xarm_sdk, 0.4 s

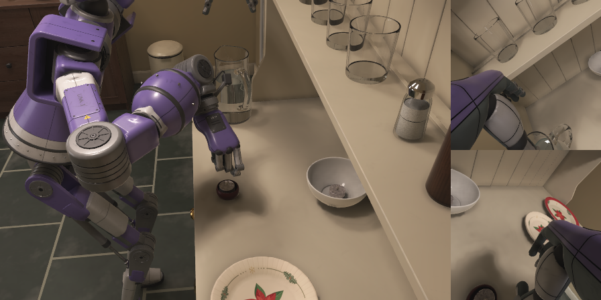R 378 -342 120, 0 0 -100, 42 -91 0, 29, tips 16 17 107, 16 77 108, 6 44 74, -10 40 66. L 420 -16 365, 0 0 -100, -100 0 0, 96, tips 15 12 123, 21 -106 124, 4 -106 125, -13 -107 122. Camera 346 -1070 743, 3 79 -62, 100 -7 -4
right.set_servo_cartesian([378.0, -341.5, 120.3, 179.9, 0.1, 25.1])
right.set_gripper_position(255)
right.move_thumb(16.3, 16.6, 106.7)
right.move_index(16.0, 77.0, 107.7)
right.move_middle(6.0, 43.7, 74.1)
right.move_ring(-10.2, 40.5, 66.2)
left.set_servo_cartesian([419.9, -16.0, 365.3, 180.0, 0.0, -89.9])
left.set_gripper_position(850)
left.move_thumb(15.1, 12.0, 123.1)
left.move_index(21.1, -105.7, 124.2)
left.move_middle(4.0, -106.2, 125.3)
left.move_ring(-12.5, -106.9, 121.5)

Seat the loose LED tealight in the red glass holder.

finish()
